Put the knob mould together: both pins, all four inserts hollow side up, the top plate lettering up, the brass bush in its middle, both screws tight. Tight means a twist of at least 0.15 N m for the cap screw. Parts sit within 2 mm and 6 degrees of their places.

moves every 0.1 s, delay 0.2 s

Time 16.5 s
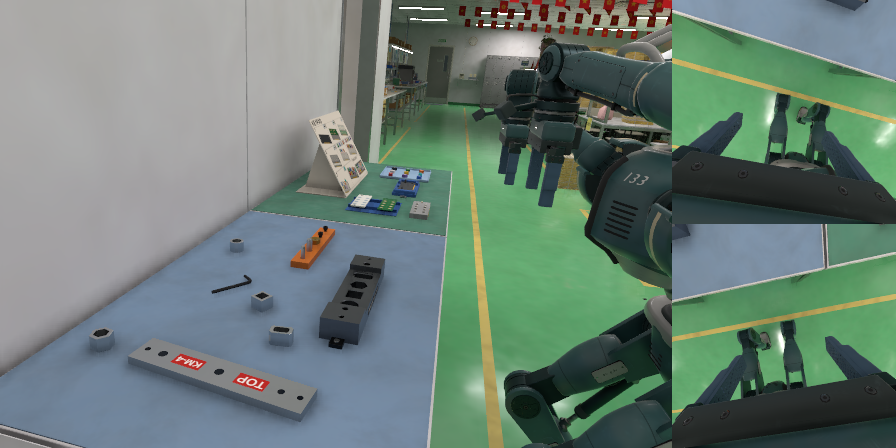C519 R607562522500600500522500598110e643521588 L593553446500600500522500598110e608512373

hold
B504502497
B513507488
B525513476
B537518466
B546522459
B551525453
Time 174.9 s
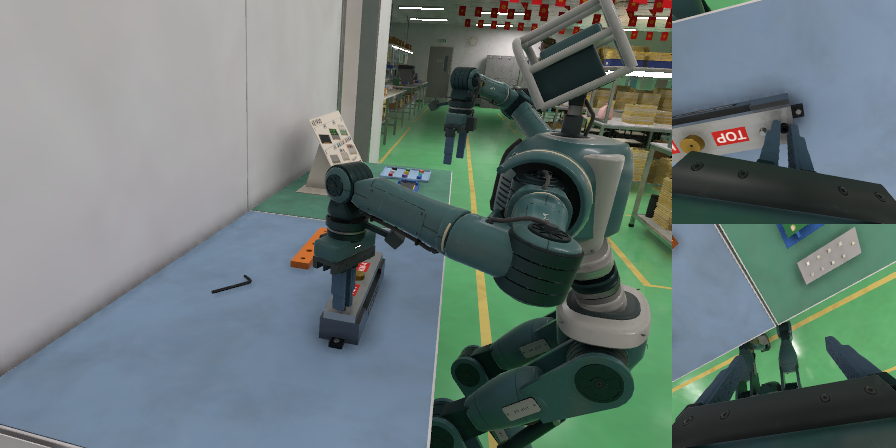C519 R587562571500600500551500586110e643524620 L509601428501600500429500430012e565556378

L499500501501554500500e500502499
Re502497499 L499500501501554500500
L500500500500554500500
L499500500500554500500e499501500
L499500500500554500500
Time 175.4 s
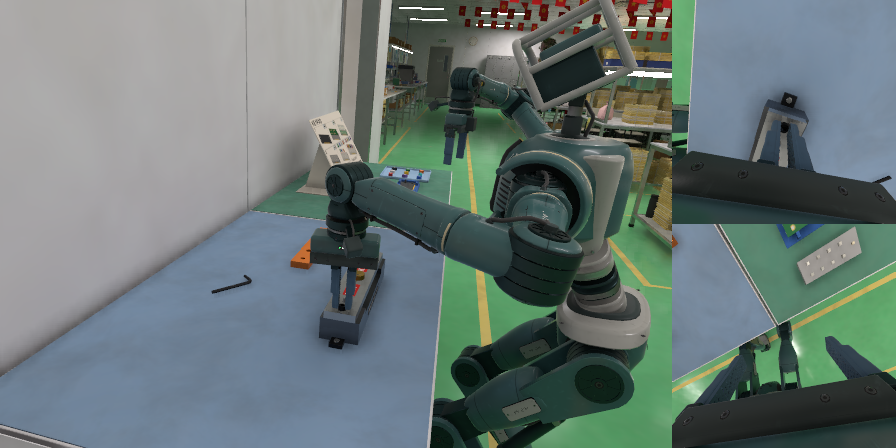C519 R587562571500600500551500586110e643524620 L509601428500600500403500525011e565556378

L499500500500554500500
L499500500500554500500
Re500500501 L499500500500554500500e499502500
L499500500500554500500
L499500500500550500500
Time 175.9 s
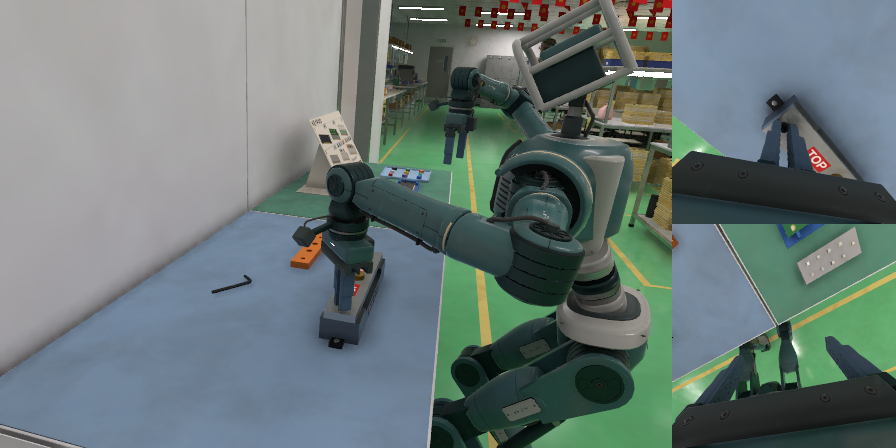C519 R587562571500600500551500586110e643524620 L509601428500600500472500596011e565556378

L499500500500531500500
hold
L500500500500499500500
L500500500500498500500
hold
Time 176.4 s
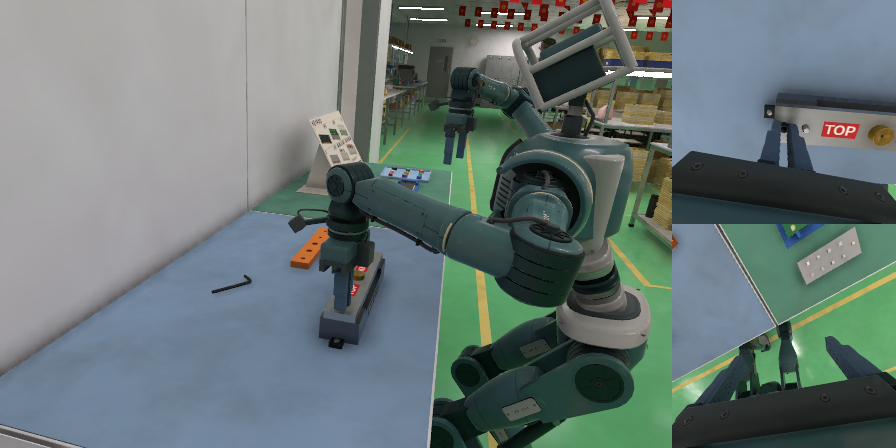C519 R587562571500600500551500586110e643524620 L509601428500600500539500592010e565556378

hold
hold
L500500500500507500500
L500500500500514500500
L500500500500511500500
hold
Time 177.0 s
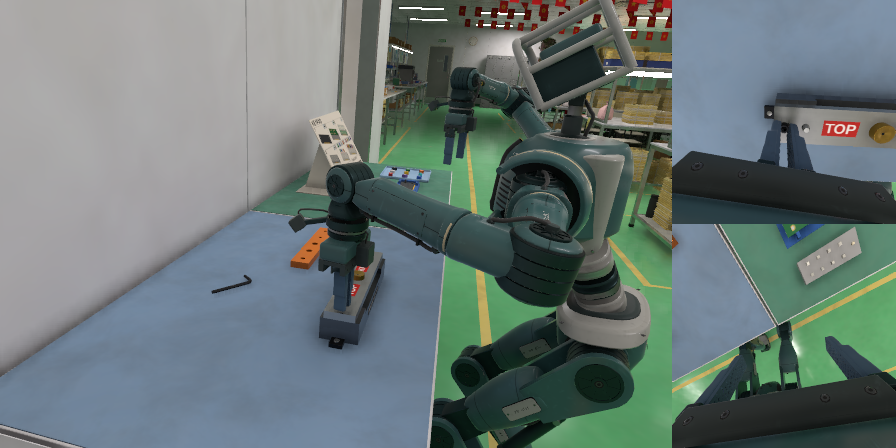C519 R587562571500600500551500586110e643524620 L509601428500600500545500590011e565556378

hold
L500500500500501500510
L500500500500501500509
hold
hold
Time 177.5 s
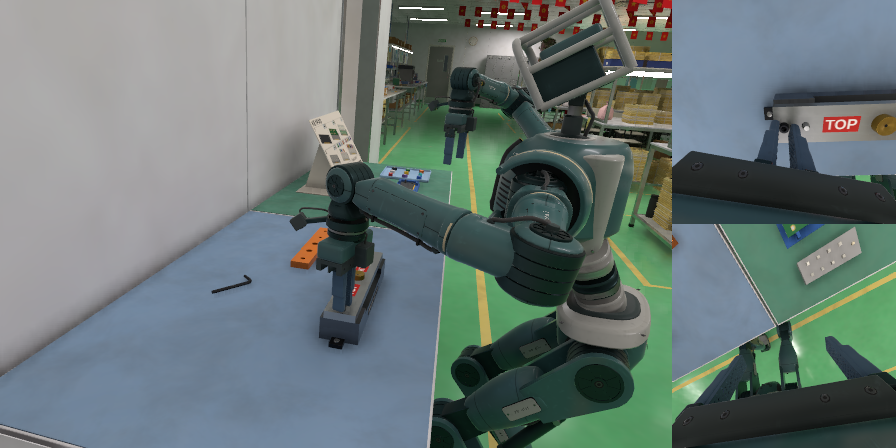C519 R587562571500600500551500586110e643524620 L509601428500600500550500586019e565556378

L500498500
L500490500
L500481500
L499474498
L497472495500499500507
L495476492500495500500
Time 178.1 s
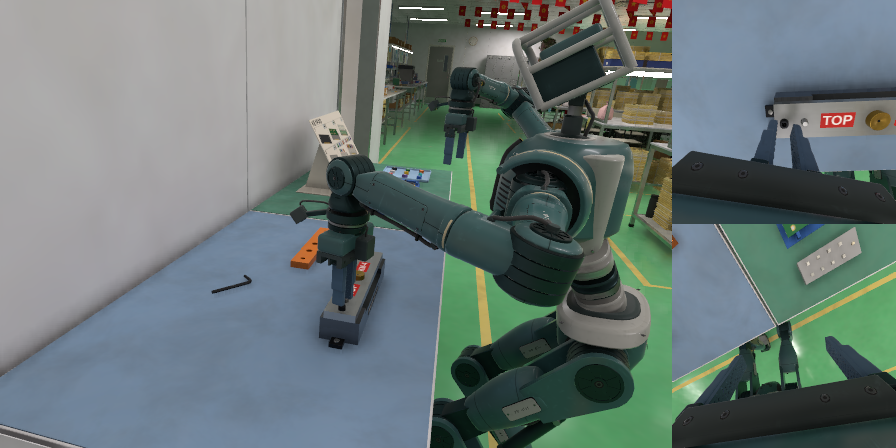C519 R587562571500600500551500586110e643524620 L509596428500600500551500586020e565556379

L494483491500491500515
L494488489500487499500
L494490488499485500514
L493492487499485500500
L492493486500485500510
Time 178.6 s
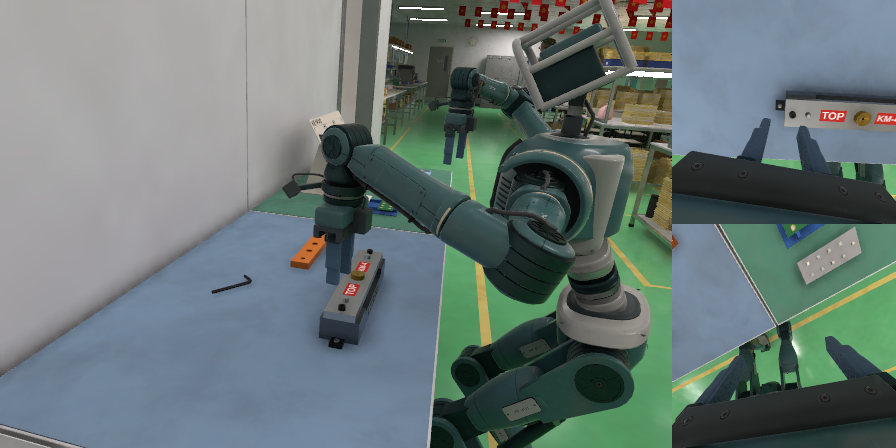C519 R587562571500600500551500586110e643524620 L506585423500600501539499592038e562556380

L492494487500486500500
L494495489500489500503
L495496492500492500500
L497498494499495500500
L499499497499497500500
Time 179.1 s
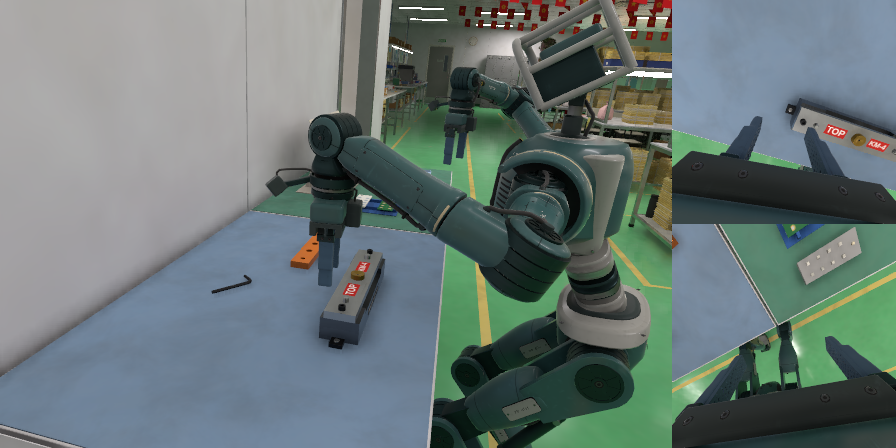C519 R587562571500600500551500586110e643524620 L502581417500600500514500599060e561555380

L500500499
hold
hold
hold
L500500500
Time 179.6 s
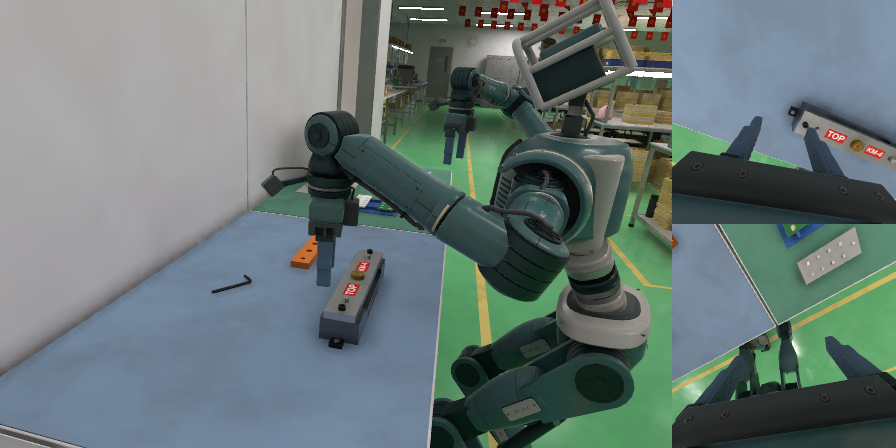C519 R587562571500600500551500586110e643524620 L501580415500600500508500600060e561555380

hold
hold
hold
hold
hold
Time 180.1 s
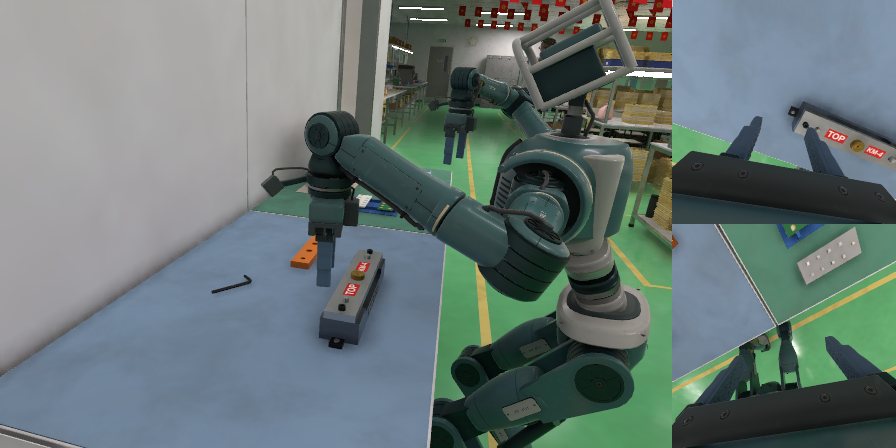C519 R587562571500600500551500586110e643524620 L501580415500600500508500600060e561555380

done
